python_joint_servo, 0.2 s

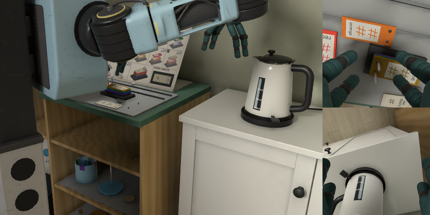R joints 111 36 -95 86 -74 98 141, 508 -161 260, 0 0 -100, 0 100 0, 112, tips 19 -66 131, 19 66 131, -19 66 131, -19 -66 131. L joints 108 78 -114 117 -94 79 -25, 427 342 101, 8 3 -100, 44 -90 1, 47, tips 19 32 131, 19 -31 131, -19 -31 131, -19 31 131. Torso joints 662. Base. Camera -339 -850 463, 62 71 -35, 76 -65 2
right.servo_j([1.932, 0.633, -1.662, 1.508, -1.288, 1.712, 2.453])
right.gripper.move(0.112)
right.move_thumb(0.019, -0.066, 0.131)
right.move_index(0.019, 0.066, 0.131)
right.move_middle(-0.019, 0.066, 0.131)
right.move_ring(-0.019, -0.066, 0.131)
left.servo_j([1.877, 1.364, -1.993, 2.044, -1.648, 1.384, -0.433])
left.gripper.move(0.047)
left.move_thumb(0.019, 0.032, 0.131)
left.move_index(0.019, -0.031, 0.131)
left.move_middle(-0.019, -0.031, 0.131)
left.move_ring(-0.019, 0.031, 0.131)
torso.move(0.662)
base.move(0.000, 0.000, 0.000)

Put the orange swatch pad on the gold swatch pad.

left.servo_j([1.864, 1.388, -1.979, 2.032, -1.677, 1.376, -0.875])
left.move_middle(-0.019, -0.032, 0.131)
